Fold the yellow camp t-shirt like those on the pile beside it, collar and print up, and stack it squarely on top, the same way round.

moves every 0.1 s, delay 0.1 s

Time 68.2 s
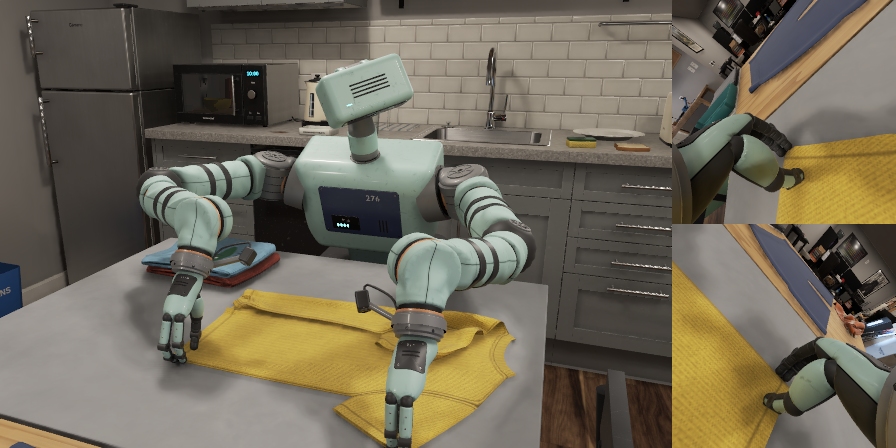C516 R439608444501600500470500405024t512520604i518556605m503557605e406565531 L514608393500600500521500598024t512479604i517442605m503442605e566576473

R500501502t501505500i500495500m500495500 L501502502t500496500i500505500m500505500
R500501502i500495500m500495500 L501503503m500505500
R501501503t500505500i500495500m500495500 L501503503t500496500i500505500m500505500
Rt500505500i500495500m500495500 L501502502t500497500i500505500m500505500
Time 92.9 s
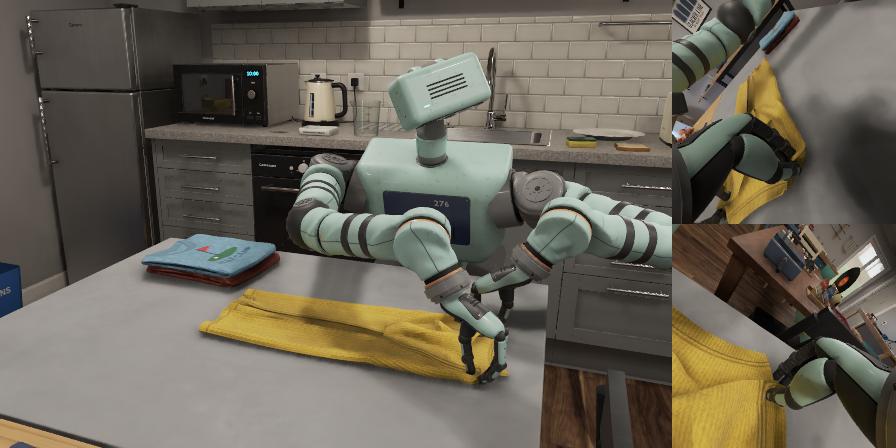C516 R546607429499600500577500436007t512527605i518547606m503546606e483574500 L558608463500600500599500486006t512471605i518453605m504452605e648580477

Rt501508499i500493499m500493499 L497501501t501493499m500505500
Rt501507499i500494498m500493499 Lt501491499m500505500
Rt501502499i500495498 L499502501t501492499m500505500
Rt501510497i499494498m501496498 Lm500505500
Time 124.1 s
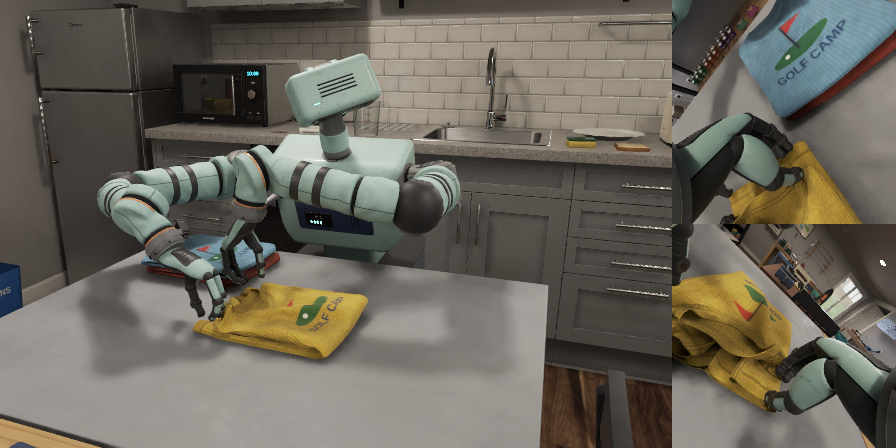C516 R441602467512599495583488446022t513522604i518557605m503557605e383569545 L454600500533594488592465481023t513478604i518443605m504443605e530563482

R493494504504500508500 L493494502504500513500
R496490503502500506500 L496491502504500511500
R498486501501500504500 L499488501503500508500
R498481500 L501485501502500507500
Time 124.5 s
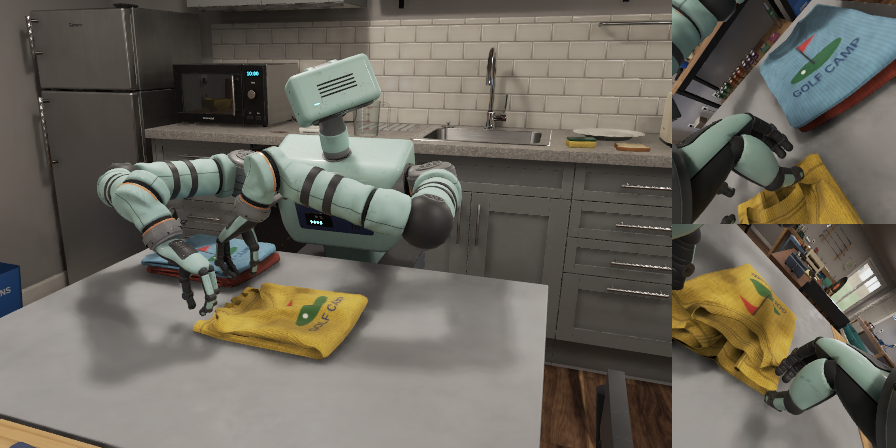C516 R438599468502600499584497446022t513522604i518557605m503557605e384564544 L451596501517598493596482479023t513478604i518443605m504443605e534567481

R499477500501500501500 L501483501502500506500
R499477499501500502500 L501481501502500505500
R499478499 L501481501502500504500
R500485500 L501488501
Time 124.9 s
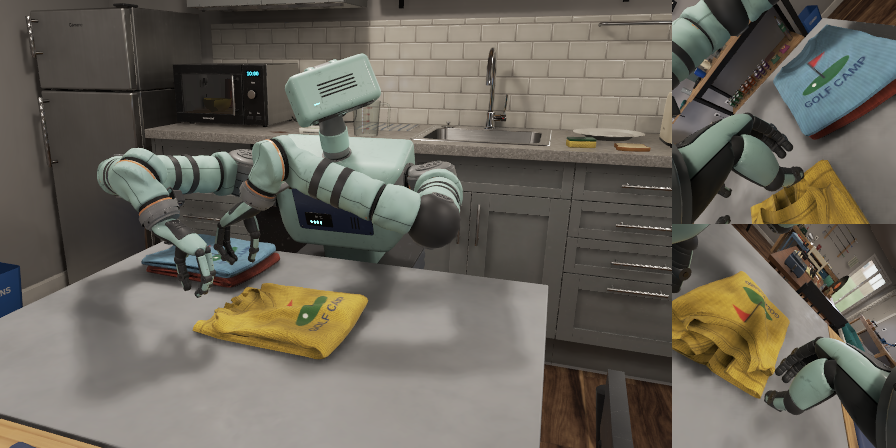C516 R437589467500600500584500446022t513522604i518557605m503557605e386559543 L451589501509600496597490479023t513478604i518443605m504443605e536566480

R501494501 L501495501501500501500
hold
hold
R505500499t500497500i500503500m500503500 L504500500500500501500t500503500i500497500m500497500
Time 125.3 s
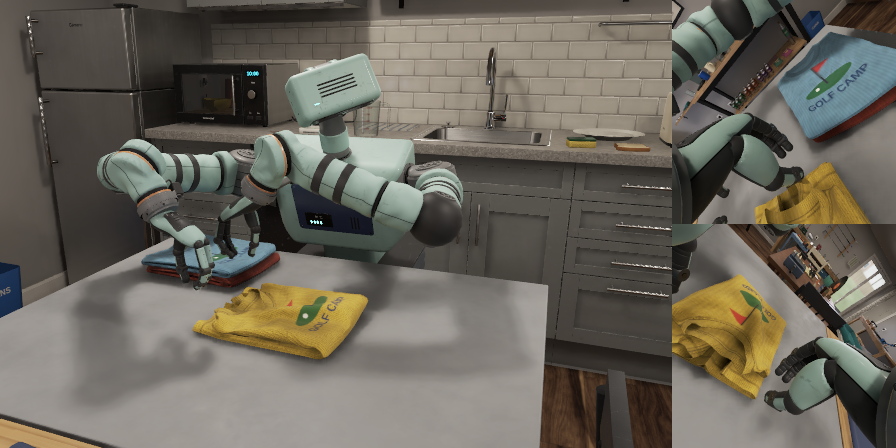C516 R437588467500600500584500446022t513522604i518557605m503557605e386558543 L451588501508600497597491479023t513478604i518443605m504443605e537566480

R509501497e507500493 L508501499
R512503496500499500500t500497500e508501492 L511503498501501502500
R512505496500498500500 L512504498501502503500
R511507496 L511507498501502502500
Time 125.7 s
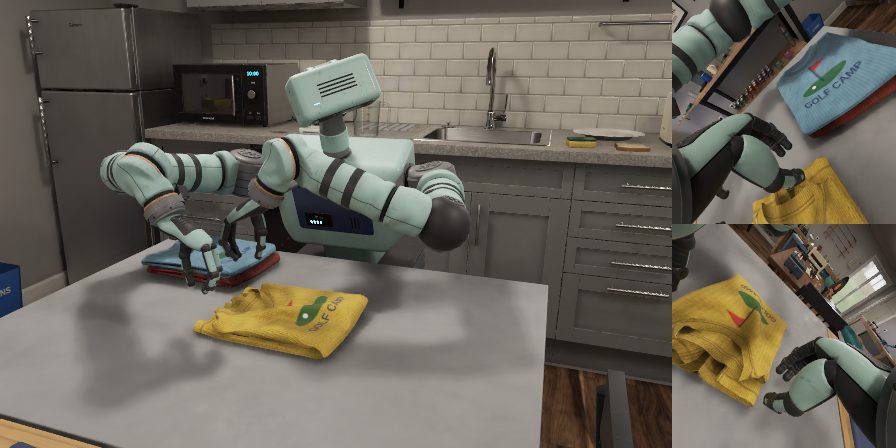C516 R441590465500600500585500447028t512519604i518559605m503560605e389559540 L455590500505600498597495477028t513481604i518440605m504440605e542569480

R510508497499499501500 L510507498501502502500
R510509498499498501500 L509509498501502503500
R509510498500498500500 L508510499
R506511498 L506511499501501502500
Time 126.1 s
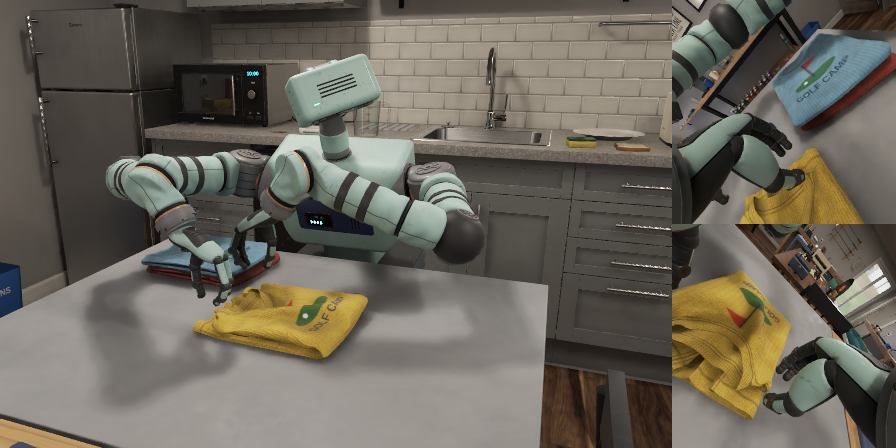C516 R445595463500600500586500449028t512519604i518559605m503560605e391561538 L459595499501600499597498475029t513481604i518440605m504440605e547575479

R505512499 L504512500
R504513500 L503514501e503518502
R503513500 L503515501
R502512501 L502514501
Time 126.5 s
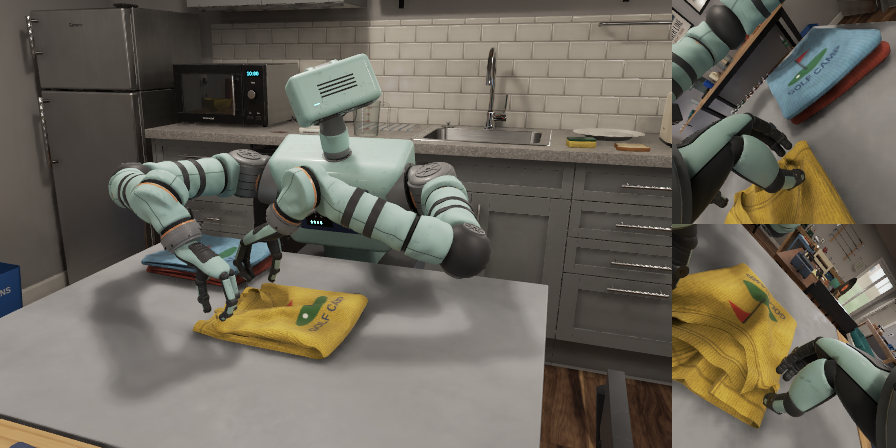C516 R447601463500600500586500449028t512519604i518559605m503560605e392564537 L460601499500600500597500474029t513481604i518440605m504440605e550581480

R502510501 L501512501
R501506501 L500506501
hold
L501499501
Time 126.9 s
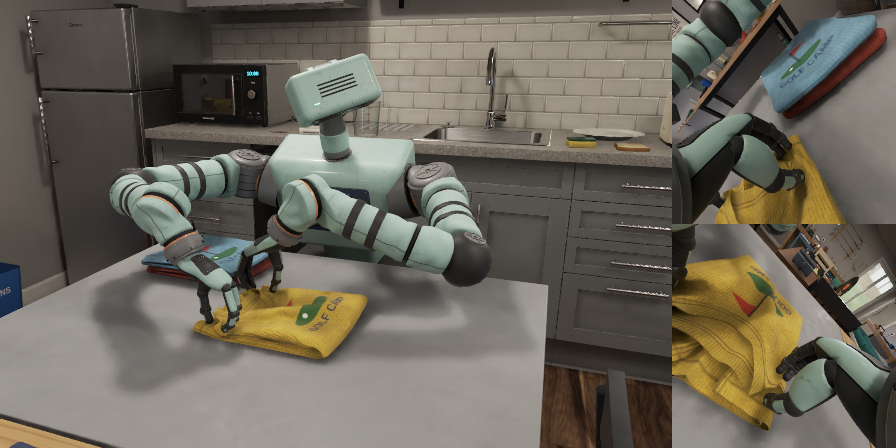C516 R447605463500600500586500449028t512519604i518559605m503560605e391566537 L460605499500600500597500474029t513481604i518440605m504440605e550584481

hold
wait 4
Rt500505500i500496500m500495500 L500499501t500496500i500504500m500505500
R500500501 L500500501
Rm500495500 Lt500496500
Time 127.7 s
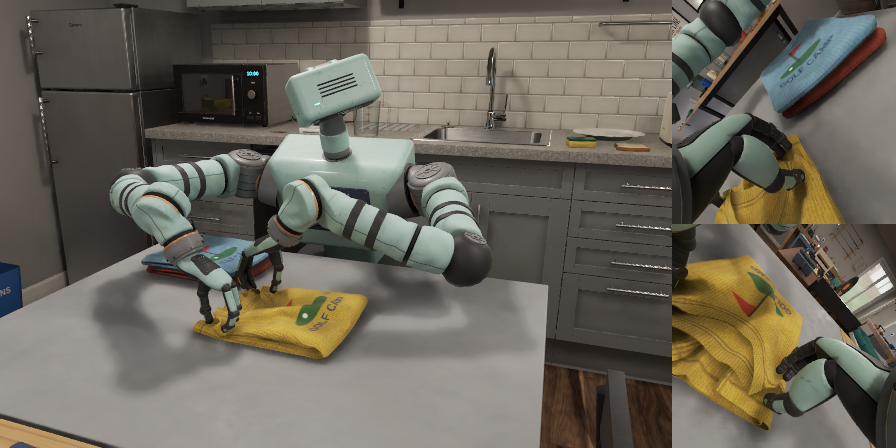C516 R447605463500600500586500449025t513521604i518558605m503558605e391566537 L460605499500600500597500474025t513480604i518442605m504442605e550584481

R500500501t500504500i500496500m500495500 L500500501t500496500i500504500m500505500
Rt500503500m500495500 Lm500505500
Rt500503500i500496500m500495500 Lt500497500i500504500
Rt500504500i500496500m500495500 Lt500496500i500504500m500505500
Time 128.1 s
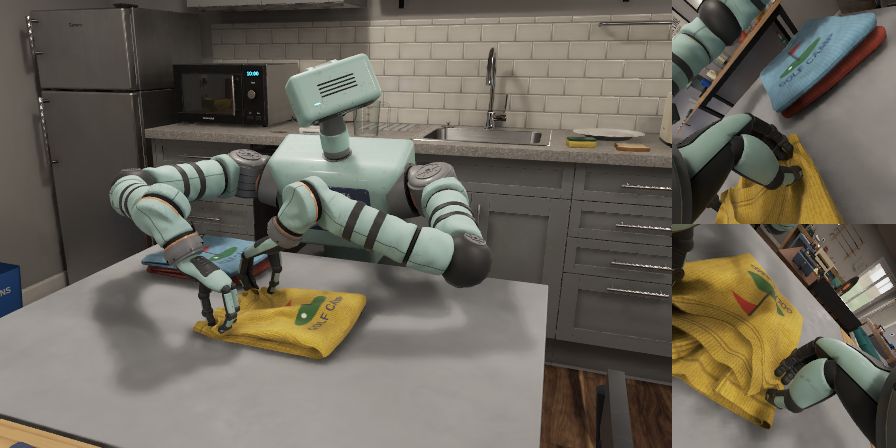C516 R447605462500600500586500449015t513525604i518554605m503552605e391567537 L460606499500600500597500474016t513476604i518446605m504448605e550584481

Rt500504500i500496500m500495500 Li500504500m500505500
Rt500504500i500496500m500494500 Lt500496500i500504500m500505500
Rt500504500i500496500m500494499 Lt500496500i500504500m500505500
Rt500504500i500496500m500494499 Lt500496500i500504500m500505500
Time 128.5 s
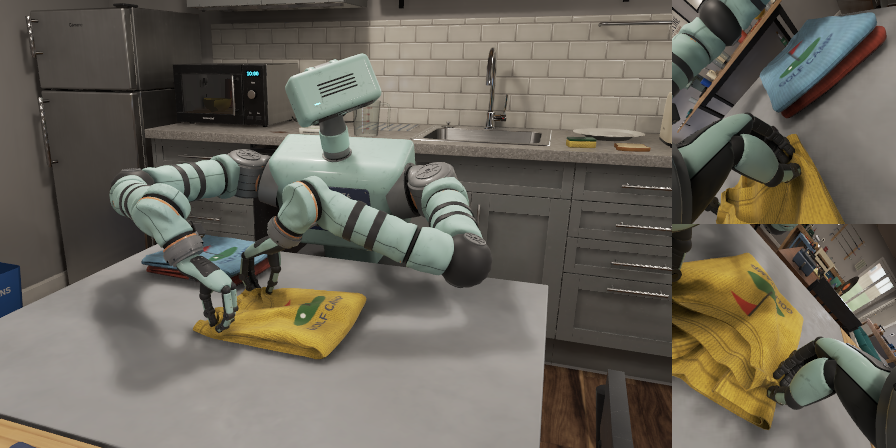C516 R447605462500600500586500449007t513529604i518549605m503547606e391567537 L460606499500600500597500474008t513473604i518451605m504453605e550584481

Rt500505500i500495500m500494499 Lt500495500i500504500m500505500
Rt500505500i500495500m500494500 Lt500495500i500505500m500505500
Rt500506500i500495500m501494500 Lt500495500i500505500m500505500
Rt500508499i500494499 Lt500494500i500506500
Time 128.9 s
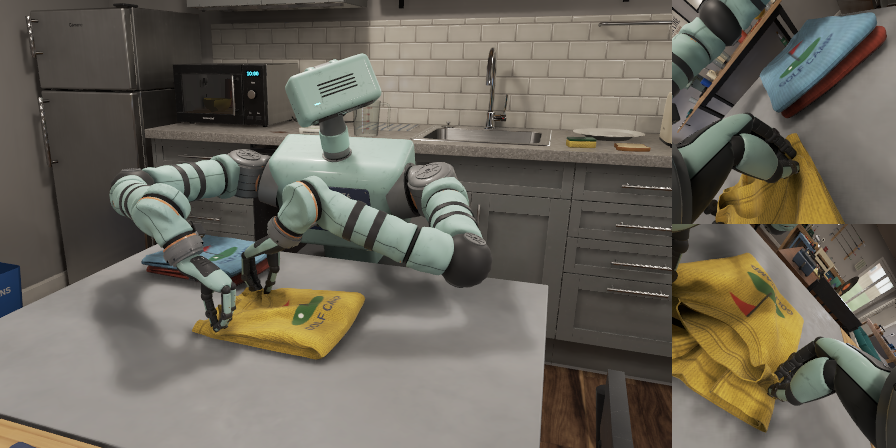C516 R447605463500600500586500449001t513531605i518546606m503542606e391567537 L460606499500600500597500474000t513469605i518454606m504459606e550584481

Rt500504499i500493498 L501499501t500494500i500506499
Rt501513496i499493498m501494497 Lt500493499i500506498m500502499
Rt503527488i498485493m501489493 Lt500493499i499503499
Rt505539479i497477488m501485490 Lt502484493i498510495m500506496
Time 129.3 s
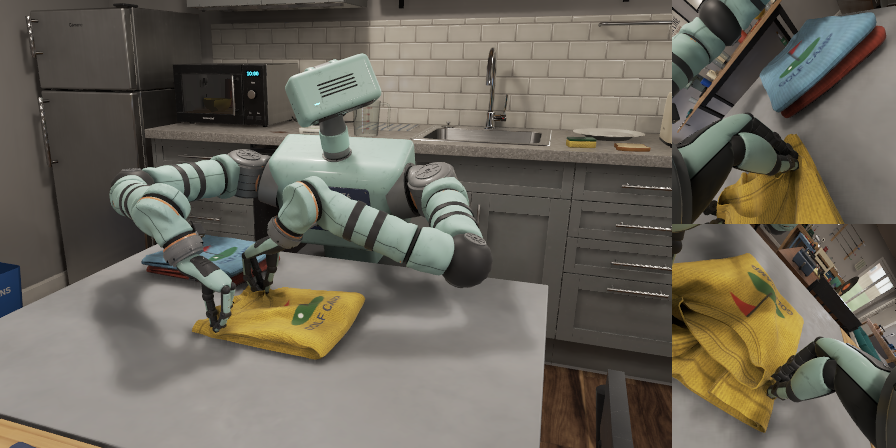C516 R447605463500600500586500449000t513530606i518543606m504542607e391567537 L460606499500600500597500474000t512465605i519459605m504461606e550584481

Rt506542475i497475485m502483489 Lt504471485i497519490m501510494
Rt506541476 Lt506464477i496525485m502513492
Rm501491494 L499499501t507467478
R501499501t506537477 Lt507469479
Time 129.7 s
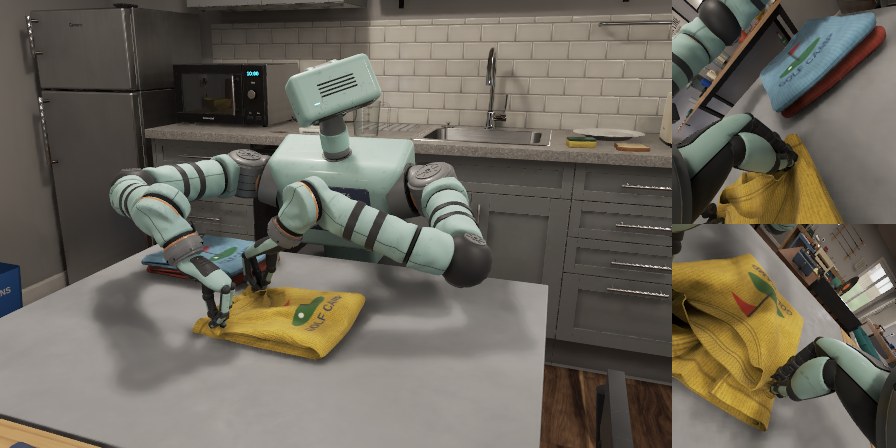C516 R447605463500600500586500449000t512535605i518543606m504533602e391567537 L460606499500600500597500474000t511459603i518462604m503462605e550584481

hold
Lt506472481i496521487
hold
Lt506473482
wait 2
R500494501499499499500 L501494501499500498500
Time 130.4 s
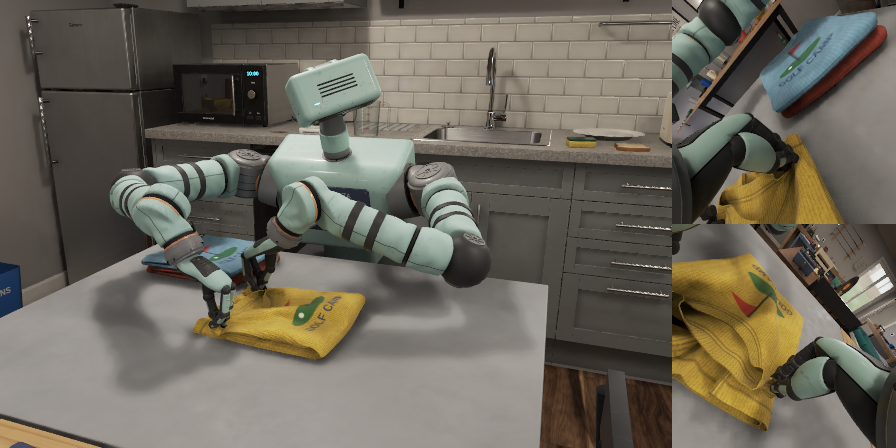C516 R447605463500600500586500449000t512536605i518543606m504533602e391567537 L460606499500600500597500474000t511455601i518462604m503463605e550584481

R500490502499499497500 L501489502498500496500
R499488502499500496500 L500487503498500495500
R499488502499500496500 L499487503498500494500
R499490502498500496500 L499489503497501493500
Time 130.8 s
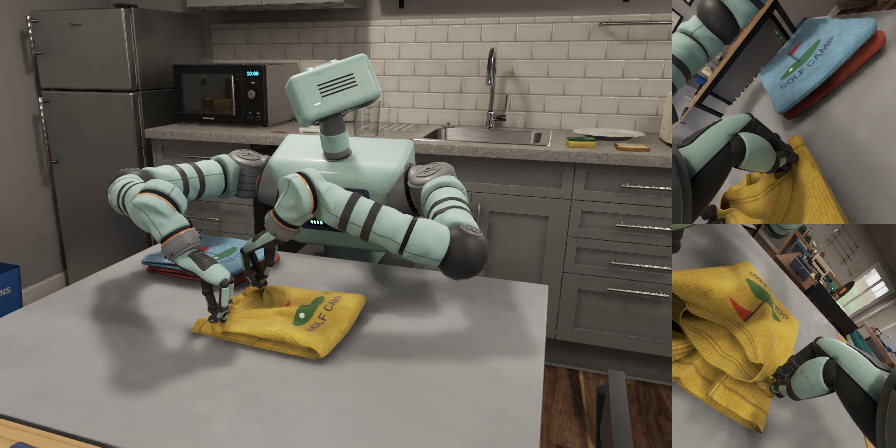C516 R447602463504600499586496450000t512536605i518543606m504533602e390566538 L460602499506600498596493474000t511455601i518462604m503463605e547577480

R498492502498500495500 L498491503497500493500
R496493502498500494500 L496494504497500491500
R494494502497500493500 L494495505496500490500
R492496503497500492500 L493496505495500489500t501508503i500496501m500495500
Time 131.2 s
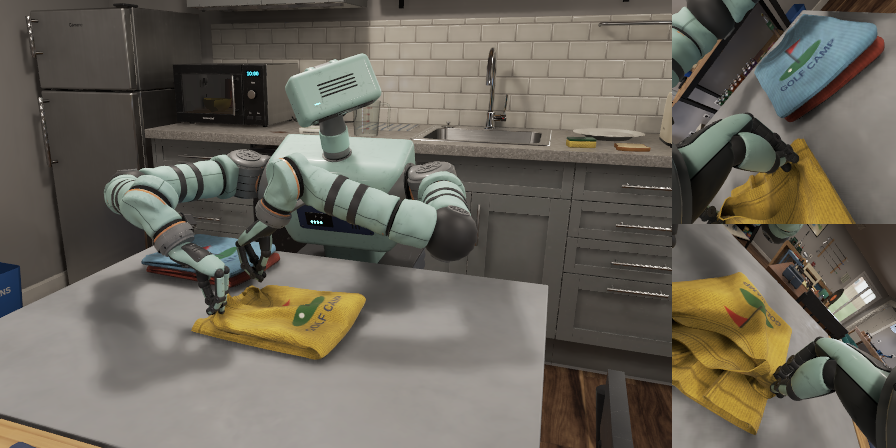C516 R446599463512599495586487450000t512536605i518543606m504533602e387569540 L459599500519598493595480475000t511455601i518463604m503463605e539568480

R492497503497500492500 L493497506496500489500t501509504
R494499503497500493500 L494498505496500489500i501496500m500496500
R496501503497500493500 L496500503496500490500t500501500i500503498m500500499
R497502503498500493500 L496502503496500490500t500504500i501502499m500500501
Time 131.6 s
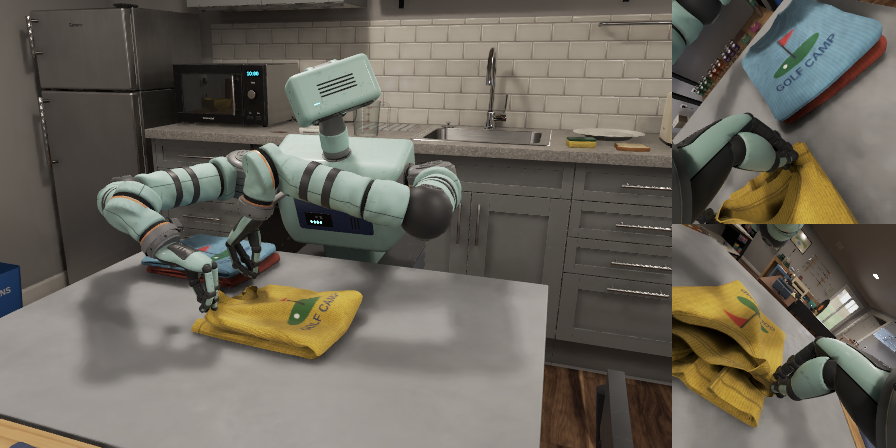C516 R443598464524597491584475451000t512536605i518543606m504533602e384573544 L456598501536593487590462476000t512456603i519458605m503460605e530561482

R497504502498500493500 L497504503496500491500t499505501i500501500
R497506502497500494500e498512504 L497506502496500491500
R498507502497500494500e498511504 L498507501496500492500i500500501m500499500
R499506502498500495500e500512502 L499506502497500493500t498505501
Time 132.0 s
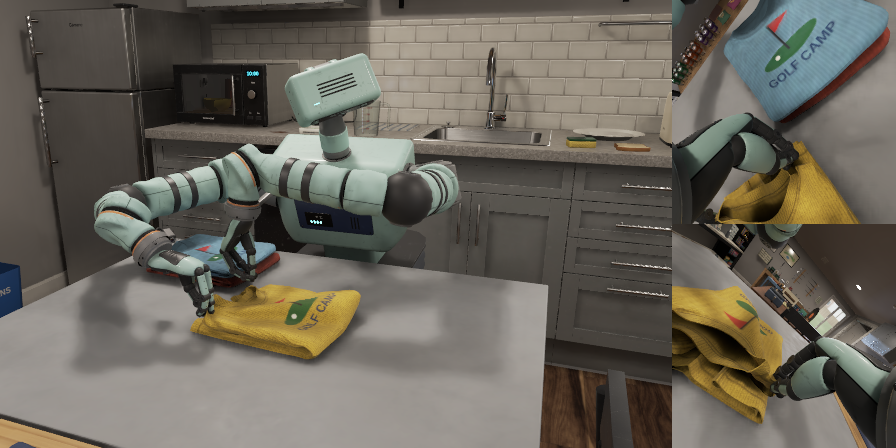C516 R441601464533593488581465452000t512536605i518543606m504533602e382578547 L455601502549585482583448479000t512457602i520459605m503460605e522557485

R500505501499500496500 L500506501497500494500i501500500
R501503501499500498500 Lt498508502i501498501m500498501
R501500501 L501499501500500499500t497506501i501499500
L501498501m500498501
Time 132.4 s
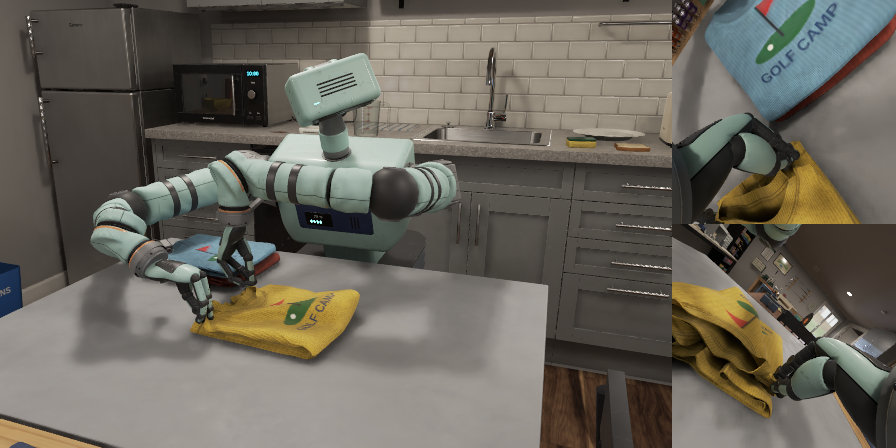C516 R441604464538591486579460453000t512536605i518543606m504533602e381581548 L455603502555581480579442481000t512458602i520459605m503460605e519556487

hold
R501499501 Lt497504501
hold
Li501498501m499498501
hold
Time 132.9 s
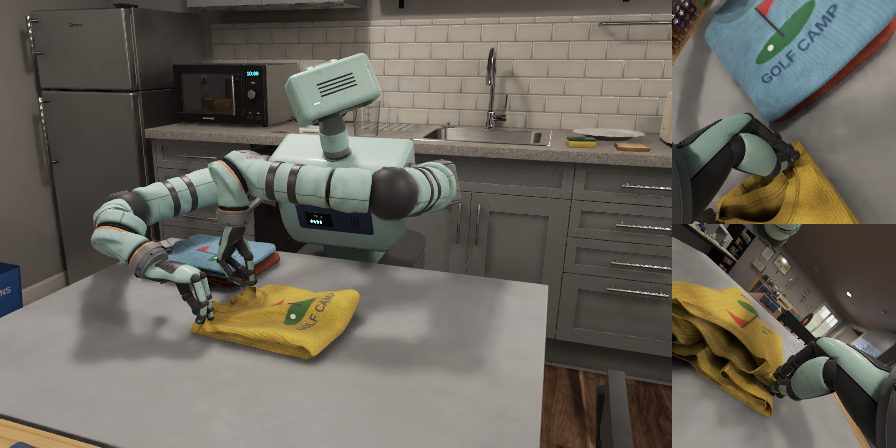C516 R441604464538591486579460453000t512536605i518543606m504533602e381581548 L455603502555581480579442481000t512458601i521459605m503460605e519556487

Lt496504501i502498501
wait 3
Li500499500
hold
hold
Lt497504500i499500500m500499500
hold
L502496501501500503500t496510502i500497501m500494501
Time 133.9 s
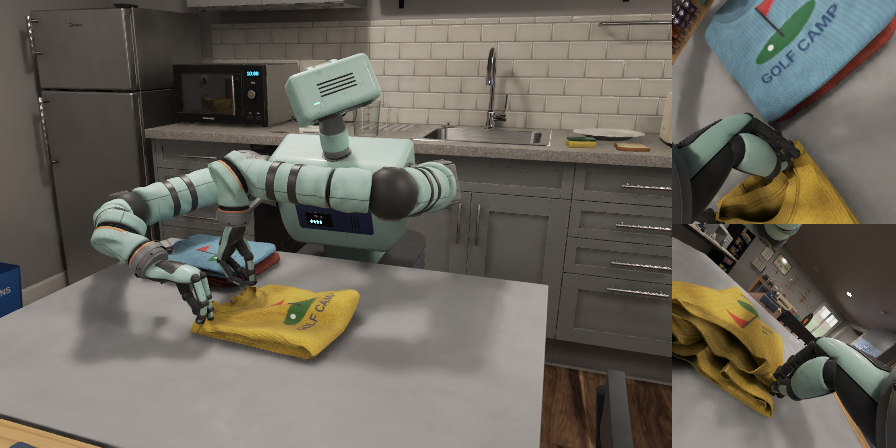C516 R441604464538591486579460453000t512536605i518543606m504533602e381581548 L455603502555581480579442481000t512459601i521458605m503461605e519556487

L503494500502500506500t496520503i501487502m500483503
L504493500503501508500t496526503i500481502m499479502
L504492499503500509500t498521501i499482500m500487500
L504492499503500509500t501512500m501491499
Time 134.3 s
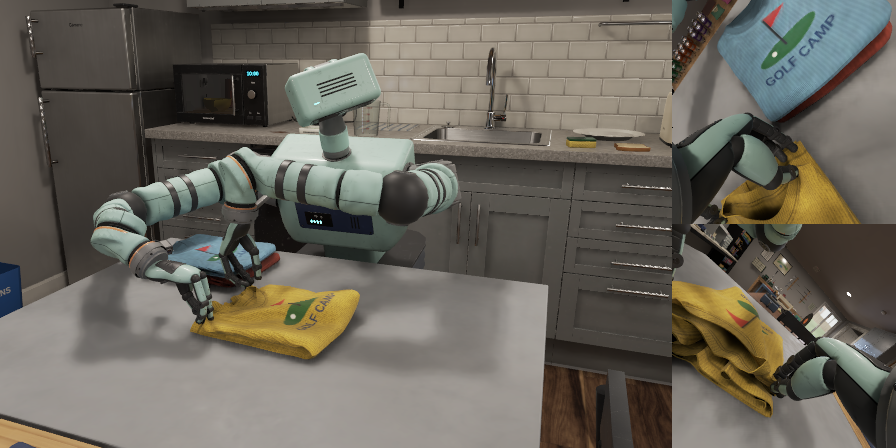C516 R441604464538591486579460453000t512536605i518543606m504533602e381581548 L455601502545588483585452478026t508480604i522442607m502443606e525558484

L505493499504500510500t502504500i498495499
L506495499505500511500i498499499
L506497499504500511500t502500501
L507498498504500511500t502499501e520523494
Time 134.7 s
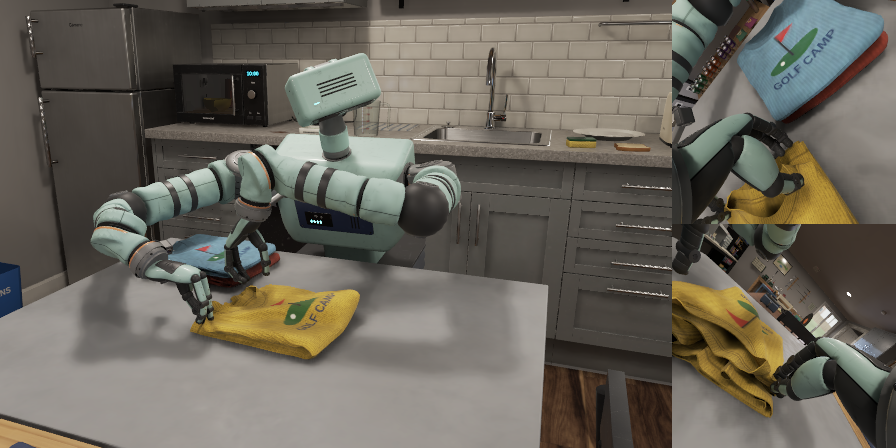C516 R441604464538591486579460453000t512536605i518543606m504533602e381581548 L457599501530595488591468476034t510485604i519438606m503439606e534564481

L508498498505500512500i499500500
L508498498505500512500
L509499498504500511500
L508500498504500510500
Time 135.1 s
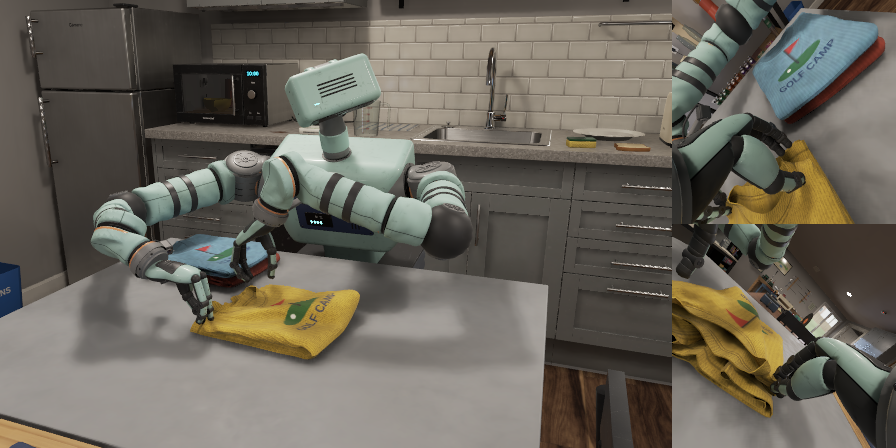C516 R441604464538591486579460453000t512536605i518543606m504533602e381581548 L460599500513599495596486474033t512484604i518438606m503439606e544573480

L506500499504500509500t501499500
L505505499503500507500
L504510500502500504500
L502513500501500503500
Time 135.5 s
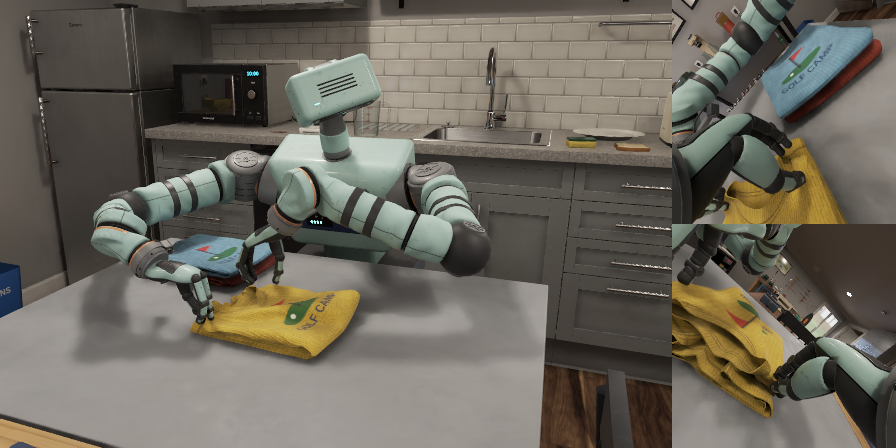C516 R441604464538591486579460453000t512536605i518543606m504533602e381581548 L461602500502600499596498474032t512483604i518438606m503439606e550580480

L502513500501500502500
L502508501
L501502501500500501500
hold
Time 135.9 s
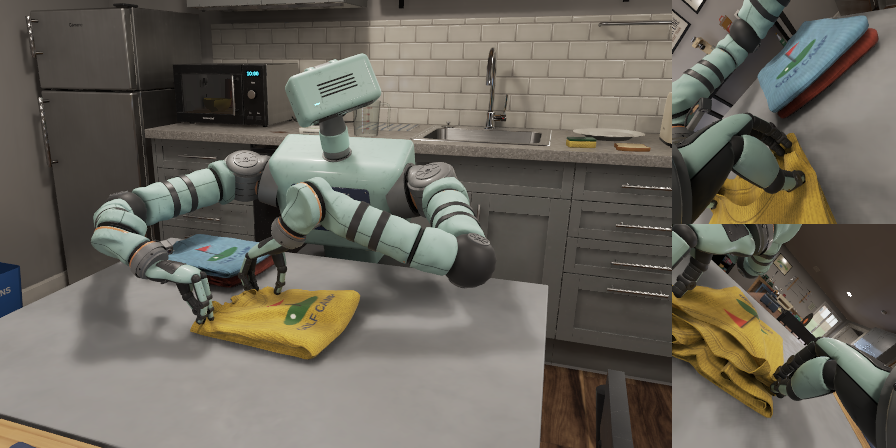C516 R441604464538591486579460453000t512536605i518543606m504533602e381581548 L462606500500600500596500474032t512483604i518438606m503439606e552585481

hold
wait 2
Lt501497500i499506499m500505499
L500498501t501495500m500506499
Li500506499
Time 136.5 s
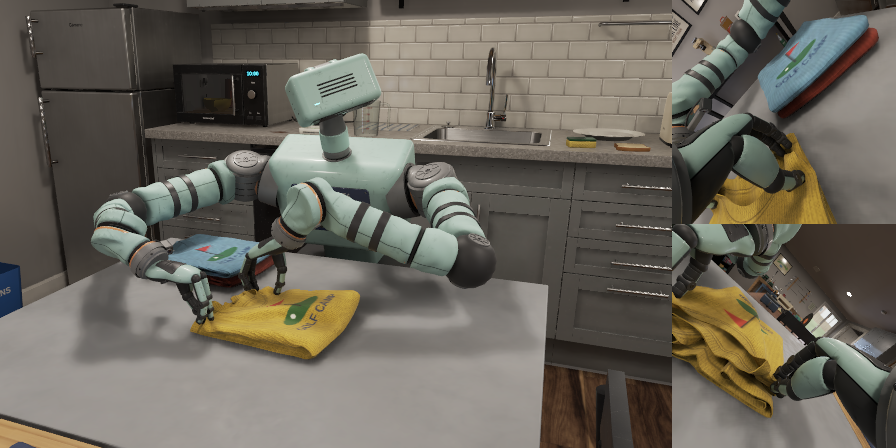C516 R441604464538591486579460453000t512536605i518543606m504533602e381581548 L462606499500600500596500474027t512481604i518442605m503442605e552584481

L501498501t500496500i500504500m500505500
L501498501t500496500i500503500m500505500
Lt500496500i500503500
Lt500495500i500504500m500505500
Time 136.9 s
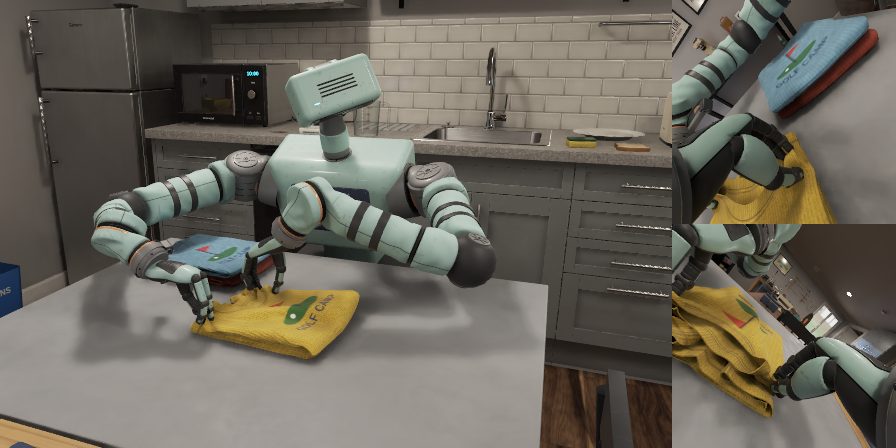C516 R441604464538591486579460453000t512536605i518543606m504533602e381581548 L462606500500600500596500474018t513478605i518446605m503447605e552584481

Lt500495500m500505500
Lt500495500i500504500m500505500
Lt500494500i500504500m500505500
Lt500494500i500504500m500506500
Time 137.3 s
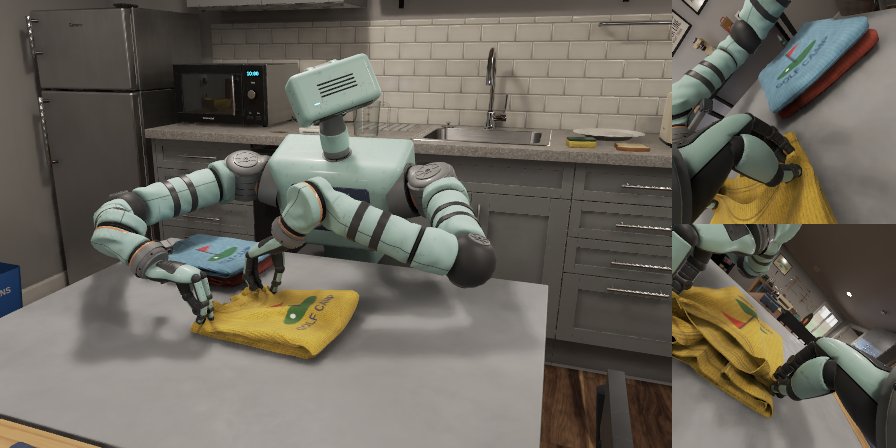C516 R441604464538591486579460453000t512536605i518543606m504533602e381581548 L462606500499600500596500474010t512473605i518450605m503452606e552584481

Lt500494500i500504500m500506500
Lt500493499i500505500m500506499
Lt500493499i500505500m500507499
Lt500492499i500506500
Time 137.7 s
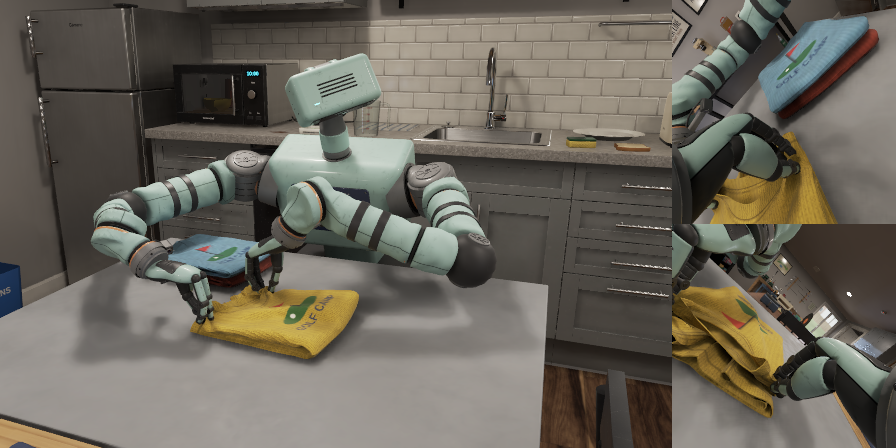C516 R441604464538591486579460453000t512536605i518543606m504533602e381581548 L462606500499600500596501474002t512470605i518454606m503457606e552584481

Lt500497499i500506499
Li500507498
Lt501491498i499505499m501505498
Lt501484495i499507497m501506497
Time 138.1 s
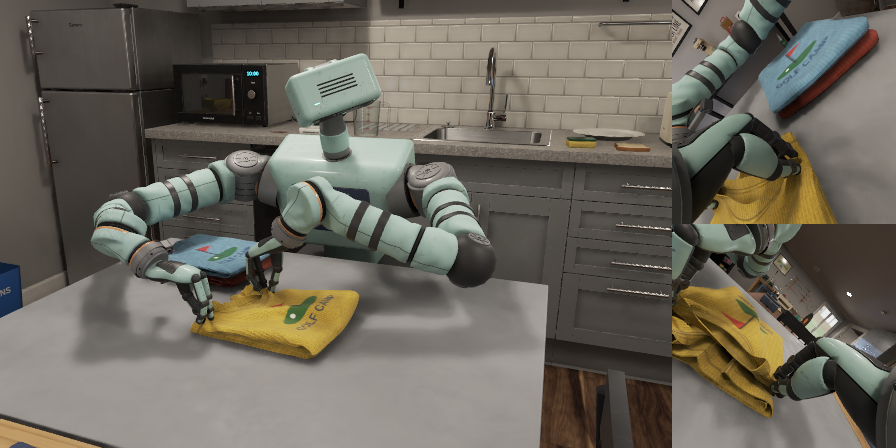C516 R441604464538591486579460453000t512536605i518543606m504533602e381581548 L462606500499600500596500474001t512471606i518457606m503459606e552584481

Lt502477492i498511495m501508496
Lt502476491i498512495
Lm502508496
hold
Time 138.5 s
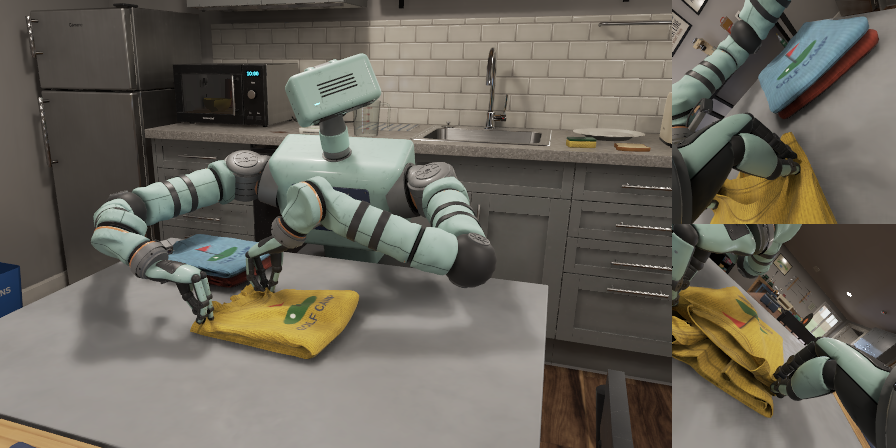C516 R441604464538591486579460453000t512536605i518543606m504533602e381581548 L462606500499600500596500474000t511471606i514458605m502460606e552584481

hold
hold
hold
hold
L500494501499500497500
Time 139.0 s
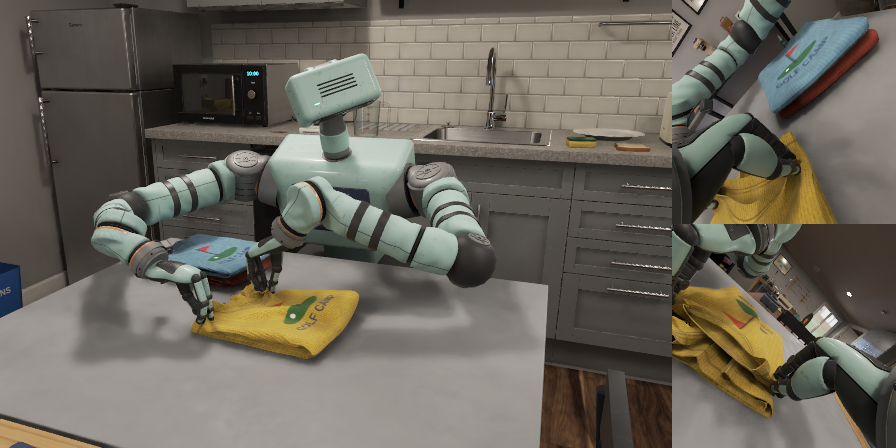C516 R441604464538591486579460453000t512536605i518543606m504533602e381581548 L462606500499600500596500474000t512471606i514458605m505460607e552584481

L499490501498500495500
L498488502498500494500
L498488503497500493500
L497491503497500492500
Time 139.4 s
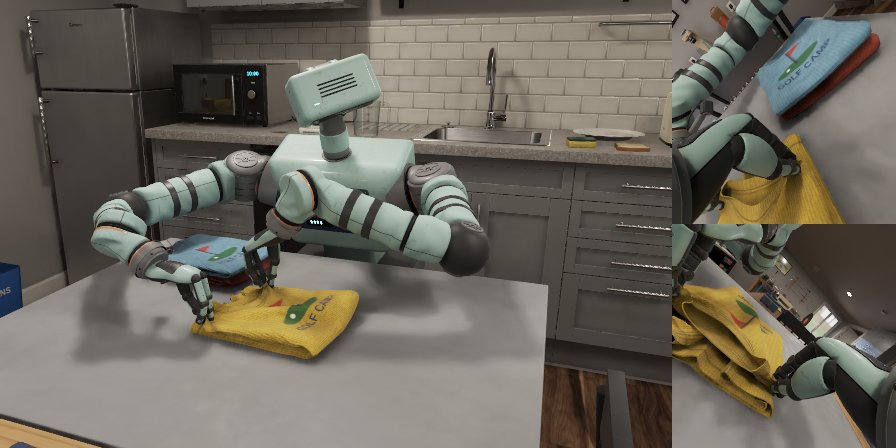C516 R441604464538591486579460453000t512536605i518543606m504533602e381581548 L461602500509600496596490474000t512471606i515458605m505460607e547576480

L496493504497500492500
L495495504496500490500
L494496505495500489500
L493497505495500489500
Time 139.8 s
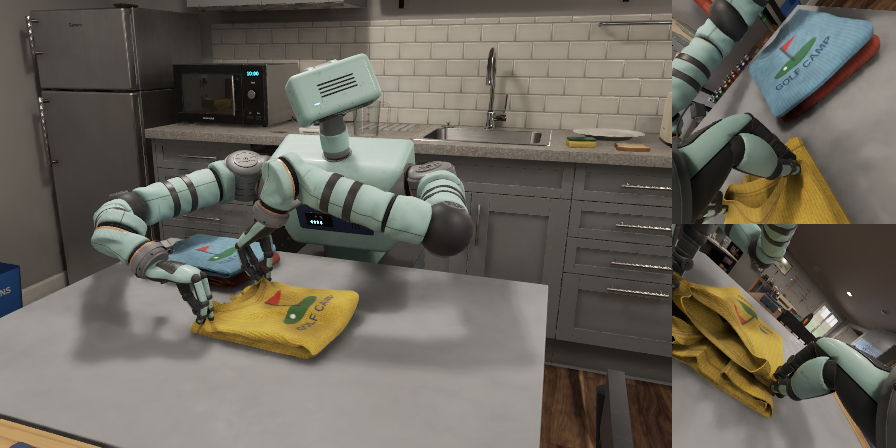C516 R441604464538591486579460453000t512536605i518543606m504533602e381581548 L459600501524597491593475475000t512471606i515459605m505460607e539568480

L494498505495500488500
L495500504496500489500
L496502503496500490500
L498504502496500490500
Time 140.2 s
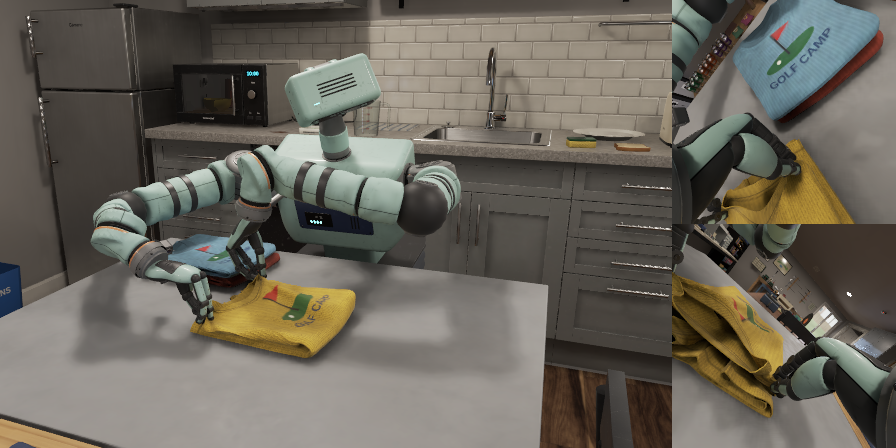C516 R441604464538591486579460453000t512536605i518543606m504533602e381581548 L457600502540590485587457477000t512471606i515459605m505460607e529560483

L498505502496500491500
L498505503496500492500
L500504502497500493500
L501502501
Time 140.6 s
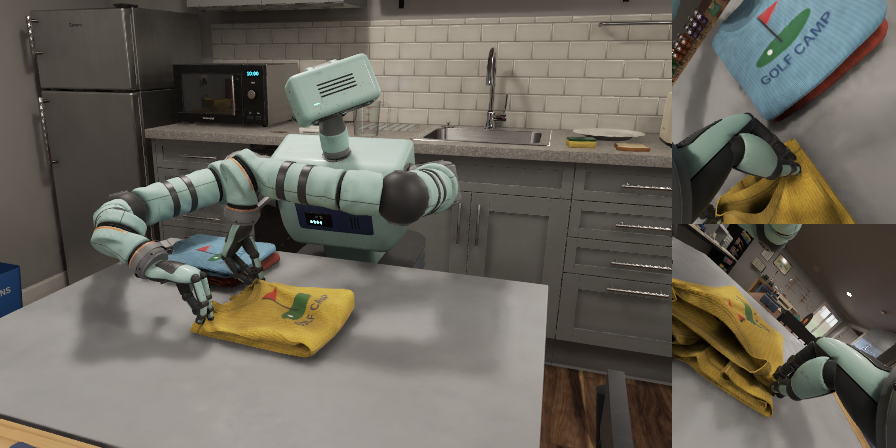C516 R441604464538591486579460453000t512536605i518543606m504533602e381581548 L456603502552583481581445480000t512471606i515459605m505460607e522557485

hold
hold
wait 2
R501498501t505531482i497479488m500497497 Lt502479493i502508497m499505497
R501497501t502512494i499495497m499509502 L501498501t501491497i502498500m499494499
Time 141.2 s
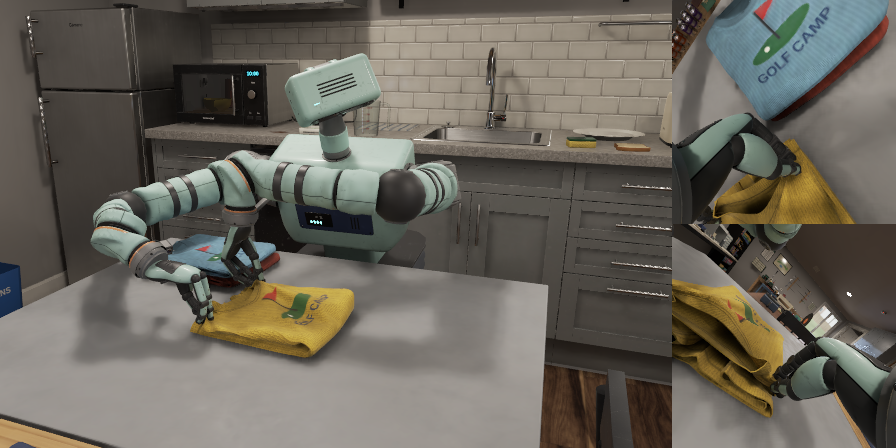C516 R441604464538591486579460453000t512536605i518543606m504533602e381581548 L456603502552583481581444479000t512471606i515459605m504460607e522557485

Rt500490500i499512501m499519504 L501497501t501505498i502486501m499485499
Rt500483501i499515500m499520503 Lt500509499i501483501m500484500
Rt500480501i499515499 Lt500512498i501483499m500486499
Rt500487500m500512500 L501497501t500508500i501490499
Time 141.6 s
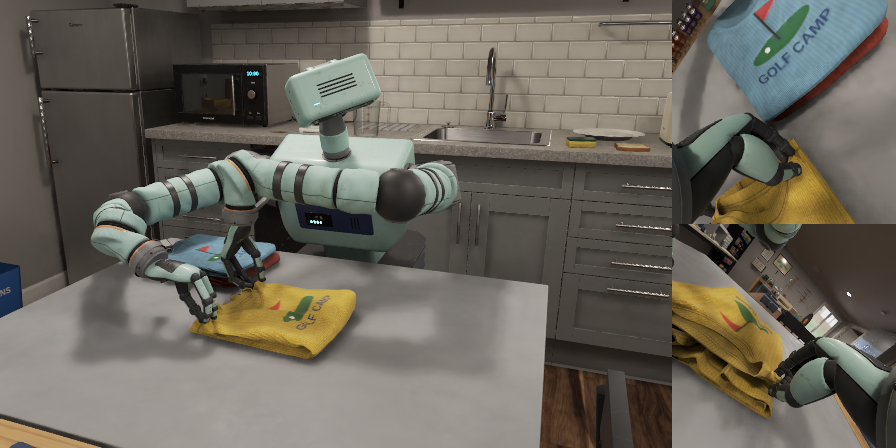C516 R441603464538591486579460453018t512524605i518556606m503552605e381581548 L456603503552583481581444480020t512477605i517444606m503445606e522557485

R500498502501500502500t500496499i500503499 L499497501501500503500t500503500i501497500
R498498503502500505500i500499500 L498497501502500506500m500499500
R497498503503500507500t500501500 L498497501503500508500i500501500
R497497503503500507500 L498497502504500510500
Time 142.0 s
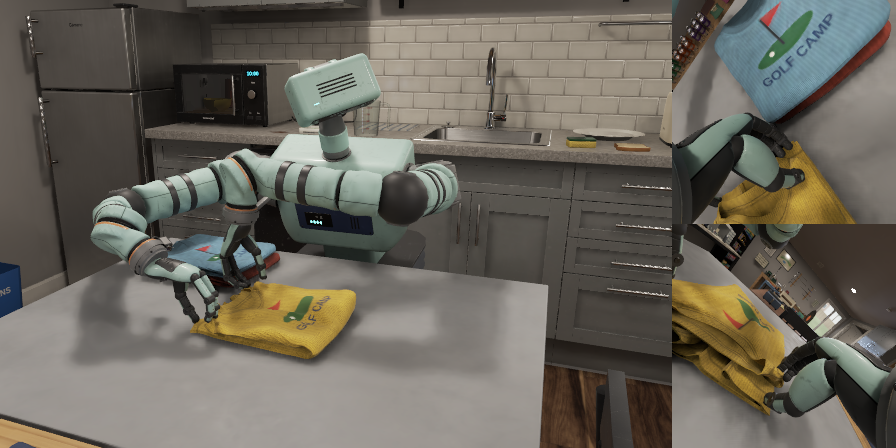C516 R440603465532594488581466452027t512520604i518559605m503559605e381578547 L455602503546587483585451478027t512481605i518441606m503442605e524559484

R497497503503500508500t500501500 L498497501504500511500e511519494
R497497503503500509500t501506499i500497499m500498500 L497496501504500511500
R498497503503500509500t500500501i500500501m500500501 L498495500504499511500
R499496502503500509500t500499500i500501500 L499494500504500512500
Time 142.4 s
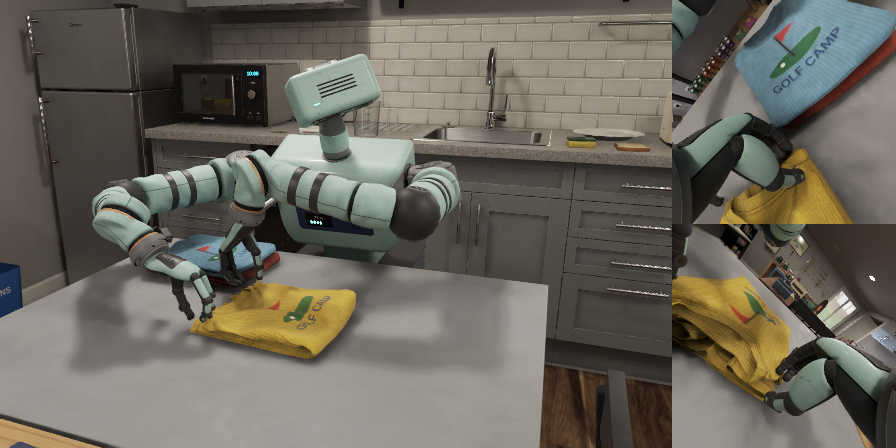C516 R438603466520598493584479451023t513523604i518557605m503558605e382573546 L453601503531595489591467476026t512481605i518441605m503442605e529565482

R499493502503500509500m500501500 L499493500505500512500
R500490503503500508500t500499500 L499492499505500511500
R500488503503500507500 L500491500504500510500
R501488502503500507500 L501490499503500509500
